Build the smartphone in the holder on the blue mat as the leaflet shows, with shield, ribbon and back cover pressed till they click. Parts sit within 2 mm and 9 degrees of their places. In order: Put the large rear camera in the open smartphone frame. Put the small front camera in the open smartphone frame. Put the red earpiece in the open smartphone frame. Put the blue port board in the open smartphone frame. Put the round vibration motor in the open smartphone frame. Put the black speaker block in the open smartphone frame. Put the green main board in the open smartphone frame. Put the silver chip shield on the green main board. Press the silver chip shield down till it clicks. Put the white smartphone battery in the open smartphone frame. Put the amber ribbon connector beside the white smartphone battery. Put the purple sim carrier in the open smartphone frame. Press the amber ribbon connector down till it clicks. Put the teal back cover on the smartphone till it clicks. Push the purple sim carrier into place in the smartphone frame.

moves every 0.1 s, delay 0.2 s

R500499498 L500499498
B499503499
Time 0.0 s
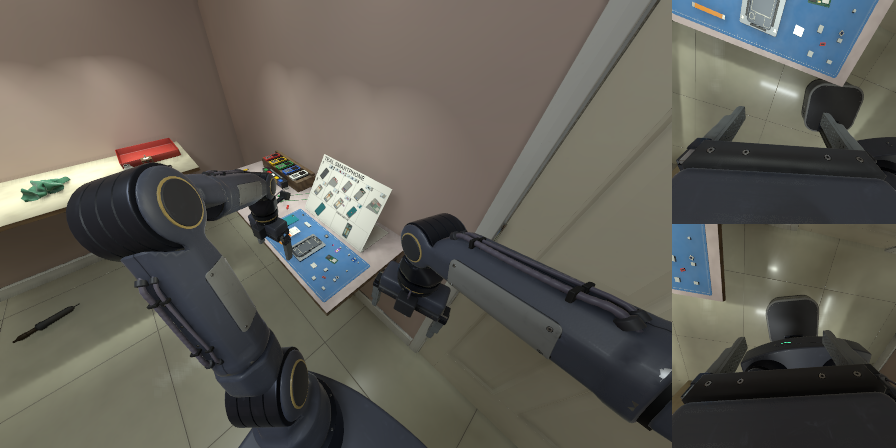C543 R536616304500600500583500444110e563534234 L453633367500600500583500444110e448539297 E534542

B497510498
L500499499 B493520495
B490530493
B487539490
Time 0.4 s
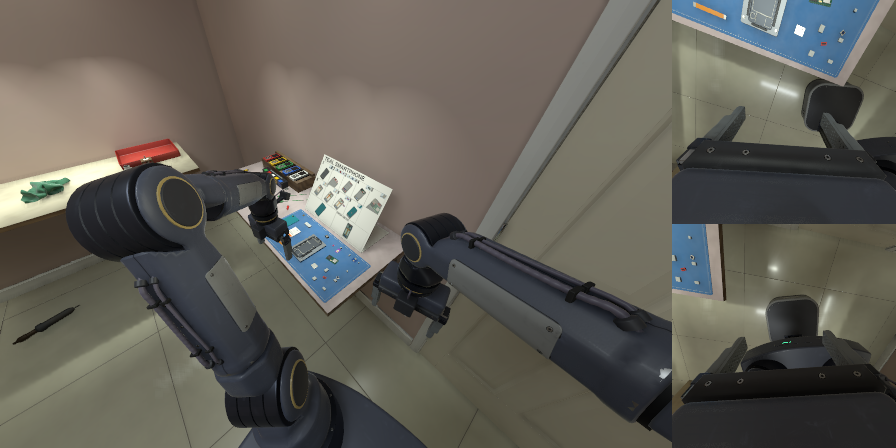C543 R535616304500600500583500444110e563534235 L453632366500600500583500444110e448539297 E534542

R499500500 B485548488
B482555486
B481560486
B479565484
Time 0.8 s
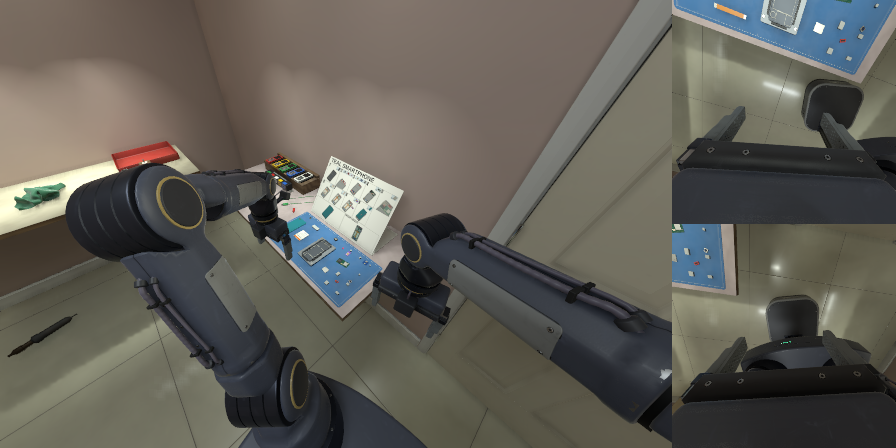C543 R535616304500600500583500444110e565534234 L453632366500600500583500444110e450539296 E534542

B478568483
B478568483
B478568484
B480565484
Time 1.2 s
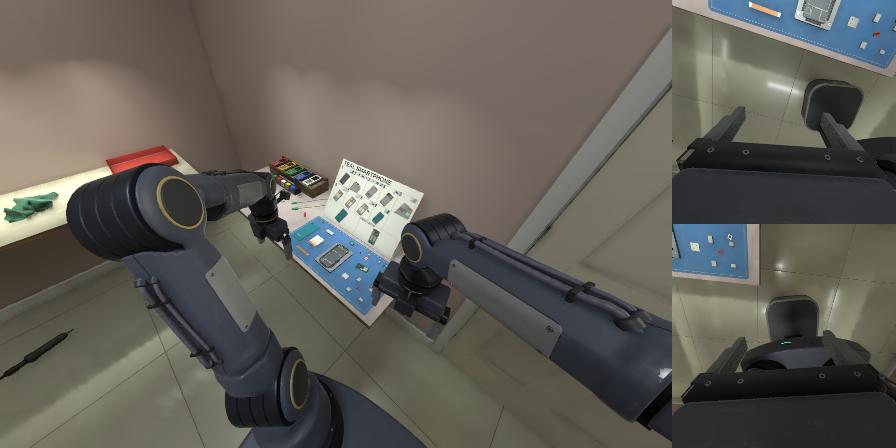C543 R535616304500600500583500444110e566534234 L453633367500600500583500444110e452539295 E534542

B481561485
B482557486
B483549488
B486542489
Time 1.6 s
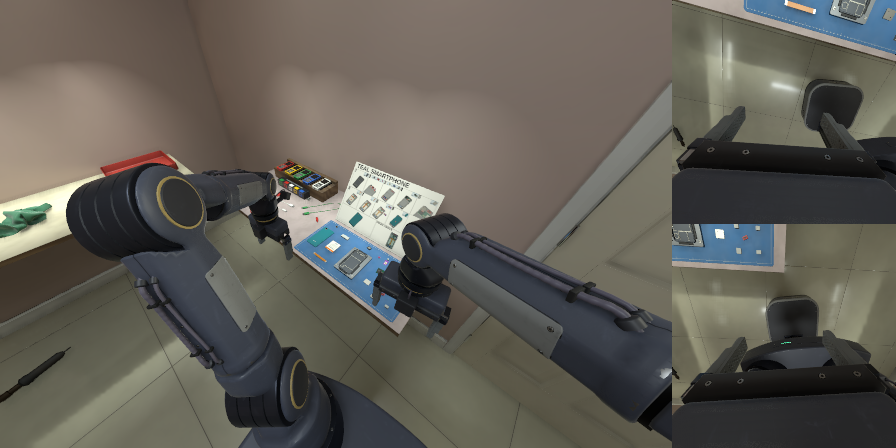C543 R536616304500600500583500444110e566534234 L454633366500600500583500444110e451538295 E534542

R501499498 B489533492
B493523495
B496512497
B499505499
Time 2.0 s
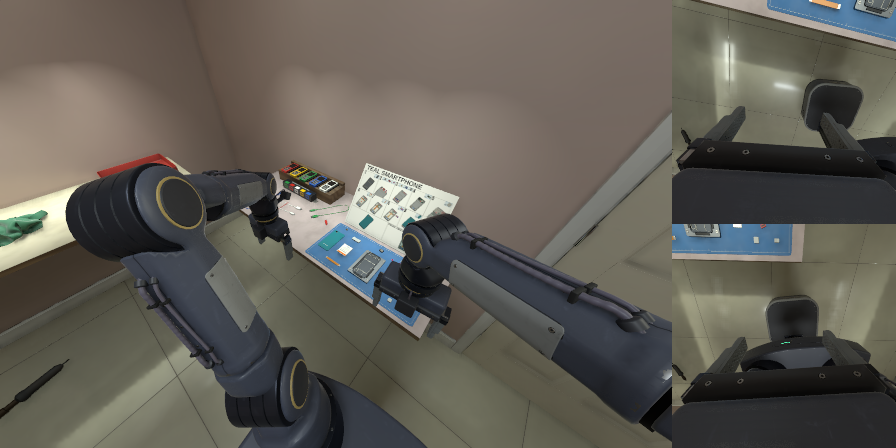C543 R536616304500600500583500444110e565534234 L454633366500600500583500444110e450538296 E534542

B501508499
B503517498
B505527496
B506536495
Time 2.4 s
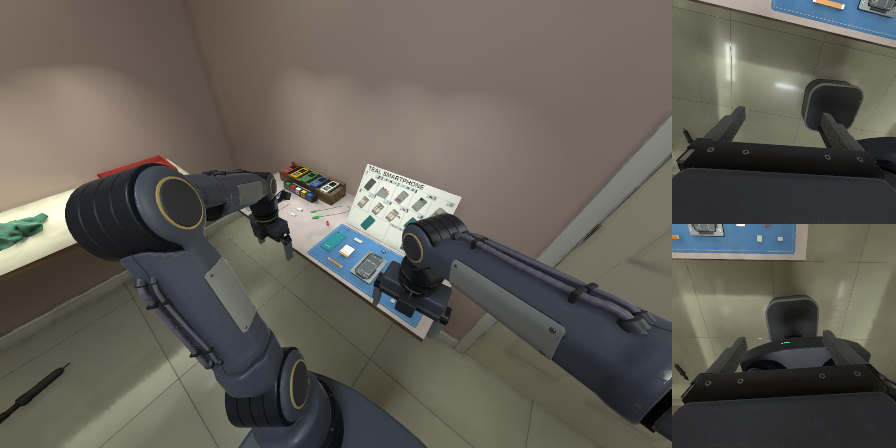C543 R535616304500600500583500444110e563534235 L453632367500600500583500444110e448539297 E534542

B507544494
B509551493
B510556492
B511562492
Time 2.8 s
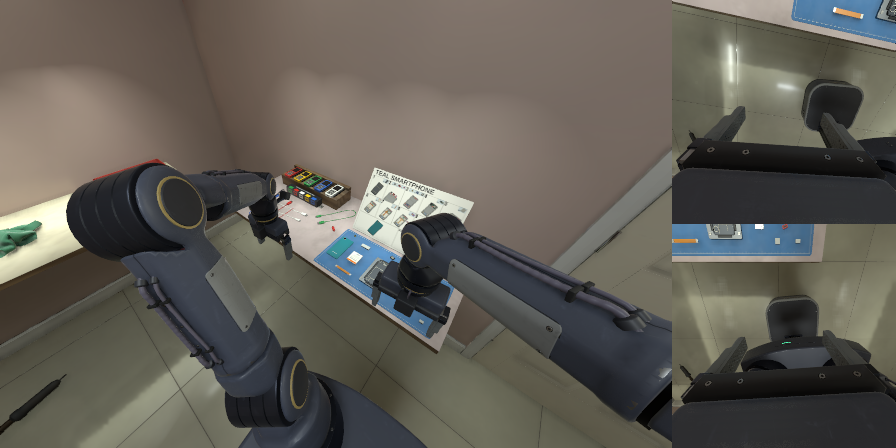C543 R535616304500600500583500444110e564534233 L453633367500600500583500444110e450539295 E534542

B511566491
B512570491
B512572490
B513573490
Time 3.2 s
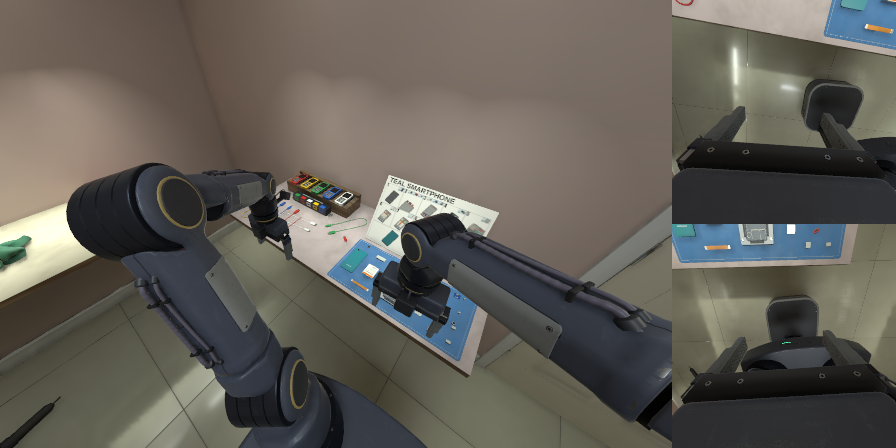C543 R535616304500600500583500444110e565534232 L453633367500600500583500444110e451539294 E534542

B512571490
B513571491
B512566491
B511561492
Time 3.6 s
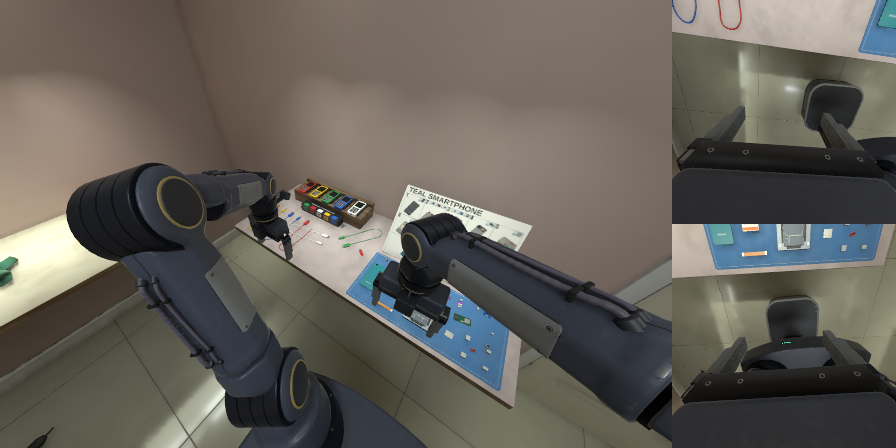C543 R535616304500600500583500444110e565534232 L453633367500600500583500444110e451539294 E534542

B509557492
B508552493
B507545494
B506536496
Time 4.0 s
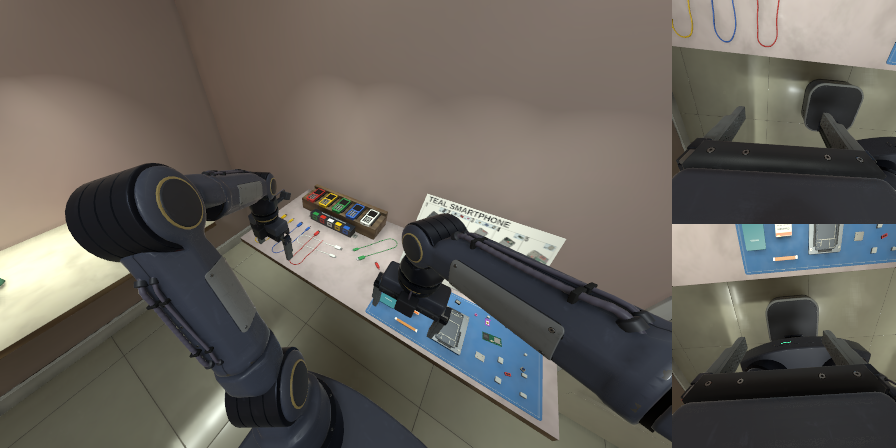C543 R536616304500600500583500444110e565534232 L453632366500600500583500444110e450538294 E534542

B505527497
B503518497
hold
hold
